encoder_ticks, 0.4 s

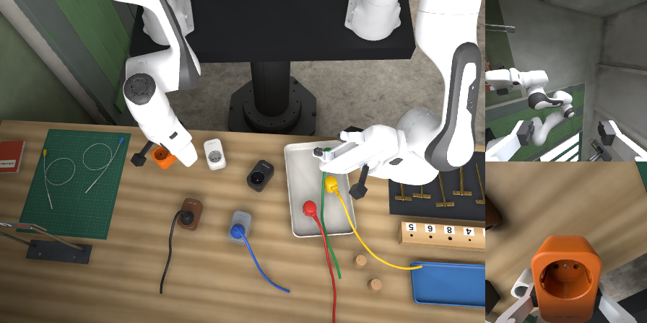R joints 4 16 7 127 -4 36 56, 604 -249 94, 2 0 -100, -67 -74 -2, 50. L joints -5 38 5 103 107 111 -47, 683 156 274, 0 -86 50, 0 50 86, 76. Camera 1069 50 1083, -39 -10 -92, -4 100 -9
2094,2228,2132,3495,2005,2457,2687,50,1991,2478,2105,3225,3266,3316,1509,76

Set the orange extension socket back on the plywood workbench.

2111,2308,2107,3503,1960,2365,2725,40,1991,2478,2105,3225,3266,3316,1509,76
